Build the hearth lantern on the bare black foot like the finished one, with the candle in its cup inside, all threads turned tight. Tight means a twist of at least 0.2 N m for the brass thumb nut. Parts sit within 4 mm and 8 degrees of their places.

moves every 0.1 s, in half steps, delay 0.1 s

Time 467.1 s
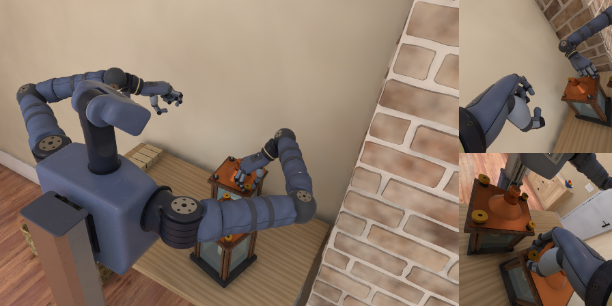C538 R531733503495600499402495482022t515528625i524565626m506565626r490540566l478539560e560688434 L459680541546588511415547478018t517476606i517430608m506456574r490460566l479461560e340674536

R501500496500576500500t502518493i498489496m500493496r500500497l501500497
R501500496500594500500t502516495i498490497
R500498497502602501500t503519494i498488497m500491497r500500497l501501497e514484401
R498498496503602500500t505524491i498485495m499488495r500500497
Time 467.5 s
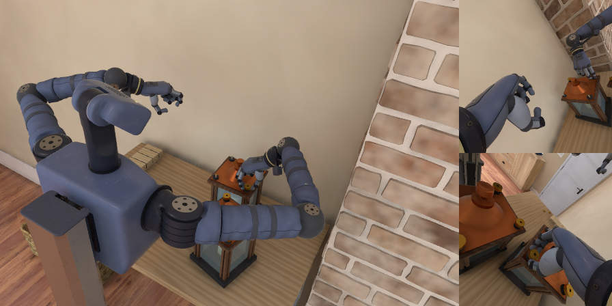C538 R531733503495600501405496532018t514531623i524564625m506564624r490540563l479539557e563688421 L460681541546588511415547478018t517476606i517430608m506456574r490460566l479461560e340674536

R498498496502592501500t505527489i498483494m499487495l501500498
R498498499502582501500t506526490r500500497l500500498
R498498499500578500500t506524491i497485495m500489496l500500498
R497498498500576500500t506522492i497486495m500490496r500501497l500500498
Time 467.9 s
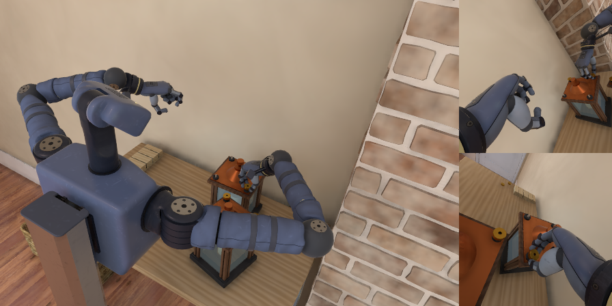C538 R531733503497600504454495589017t514531624i525563625m506563624r490540559l479540554e564684403 L460680541546588511415547478018t517476606i517430608m506456574r490460566l479461560e340674536

R497500498500574500500t505519493i497488496m500492497l500501498
R496500499500576500500t505517494i498489496m500493497
R496500499498582499500t505516496i498489497r499501499
R496498499498588499500t505515496m500494498l500501499
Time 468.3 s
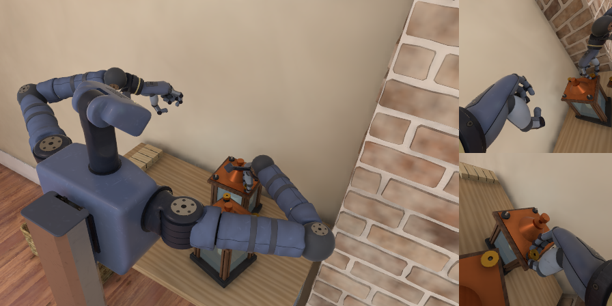C538 R531733503500600505510495599018t514531624i524564625m506563625r490541557l479541552e564684405 L460680541546588511415547478018t517476606i517430608m506456574r490460566l479461560e340674536

R496500502500596497500r500501499
R496500502500598497500r500501499l500501499
R496498502501586498500t504514496i498490497m500495498
R498498503498566499500t504512496i498491497r500501499
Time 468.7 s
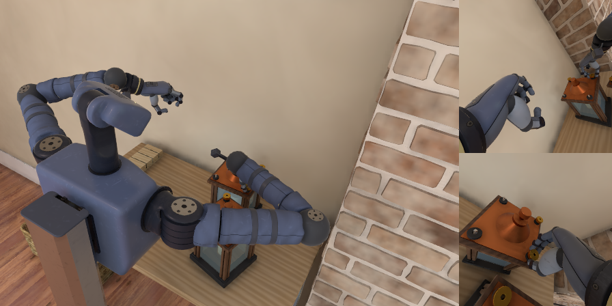C538 R531733503503600504571495570018t515531624i524564626m506563625r490542556l478542551e563687423 L460680541546588511415547478018t517476606i517430608m506456574r490460566l479461560e340674536

R499498502498536499500m500496498
Rt504511497
R497498500498502499500t504514496m500495498
Rt504518495i498489497m500494498
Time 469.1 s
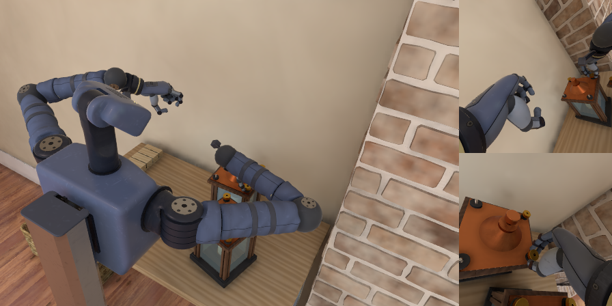C538 R531733503504600503585495552019t515530624i524564626m506563625r490543556l478542551e562688429 L460680541546588511415547478018t517476606i517430608m506456574r490460566l479461560e340674536

Rt504517495
Rt503513496i499492497m500495498
Rt501503499i500497499m500499499
R500500500500492500500t500499500i500501500m500501500
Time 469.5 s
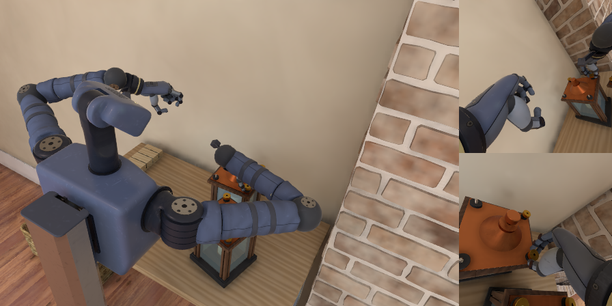C538 R531733503504600503586495552018t515530624i523564626m506563625r490543556l478542551e562688429 L460680541546588511415547478018t517476606i517430608m506456574r490460566l479461560e340674536

R500498500500470500500t500497500i500502500m500502500e507488468
R498498499500446500500t500497500i500504500m500504500
R500500497500422500500t500496500i500505500m500505500r500500501
R501500496500406500500t500496500m500505500r500499502l500499501
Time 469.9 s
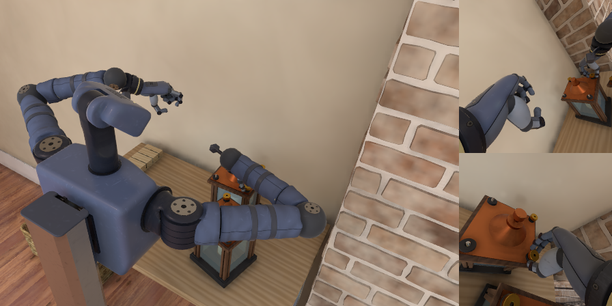C538 R530733503503600504567495574025t515527624i524567626m506567625r490543556l478542551e563686422 L459681541546588511415547478018t517476606i517430608m506456574r490460566l479461560e340675536

R502500497500406500500r500498506l501498505e503484412
R504500498500412500500t500498500r500499504l500498504
R504500501500418500500r500499506l501499506
R503500502502424501500r500499505
